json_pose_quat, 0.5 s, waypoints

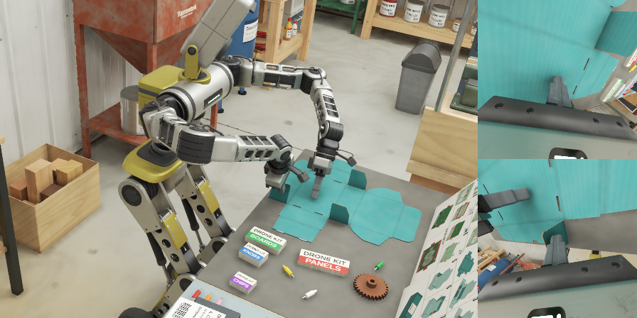R 399 -63 52, -1 42 -91, 3 -91 -42, 0. L 486 15 15, 5 -49 -87, 7 -87 49, 0. Base. Camera 842 -1420 1020, -34 78 -53, 89 45 9
{"right": {"position": [0.399, -0.063, 0.052], "rotation": [0.215, -0.976, -0.016, 0.001], "gripper": 0.000}, "left": {"position": [0.486, 0.015, 0.015], "rotation": [0.255, 0.966, 0.038, 0.014], "gripper": 0.000}, "base": [0.000, 0.000, 0.000]}

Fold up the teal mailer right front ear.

{"right": {"position": [0.398, -0.022, 0.022], "rotation": [0.216, -0.976, -0.015, 0.002]}, "left": {"position": [0.485, 0.015, 0.001], "rotation": [0.249, 0.968, 0.039, 0.008]}}
